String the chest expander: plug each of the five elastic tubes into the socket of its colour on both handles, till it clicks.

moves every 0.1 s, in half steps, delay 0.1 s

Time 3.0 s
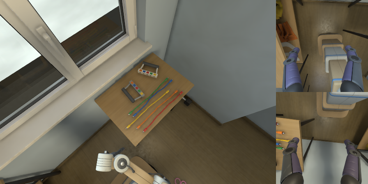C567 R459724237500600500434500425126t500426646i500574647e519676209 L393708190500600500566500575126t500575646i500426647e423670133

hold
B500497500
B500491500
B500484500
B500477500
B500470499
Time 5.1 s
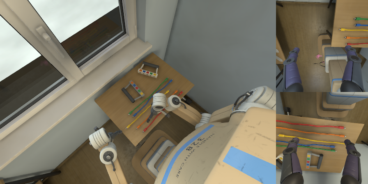C567 R525724309500600500433500426126t500426646i500574647e585676280 L459708263500600500567500574126t500575646i500426647e488670205

B499439499
B500441498
B500447499
B499453499
B499458499
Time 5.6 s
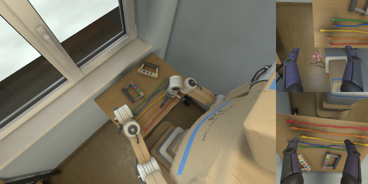C567 R548724333500600500432500426126t500426646i500574647e607676303 L481708287500600500568500574126t500575646i500426647e509670229

B500465499
B500471499
B500479500
B500486500
B500494500
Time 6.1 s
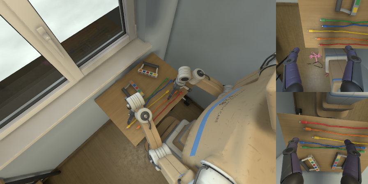C567 R560724346500600500432500427126t500426646i500574647e619675316 L493708300500600500568500573126t500575646i500426647e521670242

B504498496
B512498487
B523496477
B532494469
B537492464
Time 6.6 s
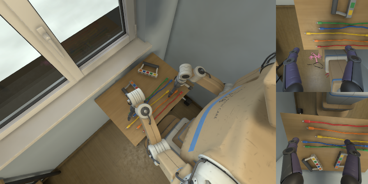C567 R561724351500600500430500429126t500426646i500574647e619675320 L493708308500600500571500571126t500575646i500426647e519670250

B539492461
B538492462
B534493466
B527494473
B519496481
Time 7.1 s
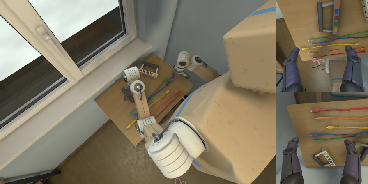C567 R562724372500600500421500439126t500426646i500574647e615676332 L488708338500600500579500561126t500575646i500426647e507670276

hold
hold
hold
hold
hold
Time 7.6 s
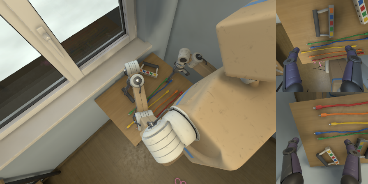C567 R563724376500600500419500442126t500426646i500574647e615676335 L488708345500600500581500558126t500575646i500426647e504670282

hold
hold
hold
hold
hold
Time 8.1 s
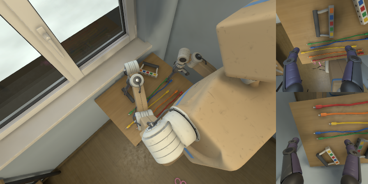C567 R563724376500600500419500442126t500426646i500574647e614676335 L488708345500600500581500558126t500575646i500426647e504670283

hold
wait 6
L498494502502504502500
L491490509505514505500
L482482520508526513500
L474470533512540521500
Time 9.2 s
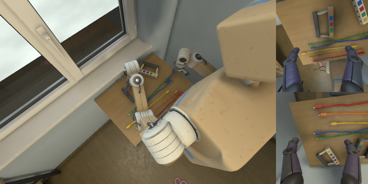C567 R563724376500600500419500442126t500426646i500574647e614676335 L487707346499600501584501555126t500575646i500426647e504670283

L467460546515552526500
L462450557516566534500
L461438565517578542500
L462422575516590551500
L469412580511596559500e450478518
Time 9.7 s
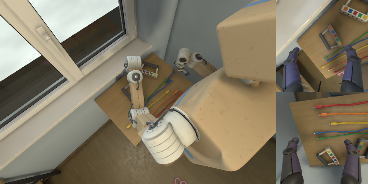C567 R563724376500600500419500442126t500426646i500574647e614676335 L477696360477595521597522507126t500575646i500426647e497667286

L477400583506606572500
L489396580501610580500
L507392578496614589500
L522392572492618602500
L537400560486616608500e443456509
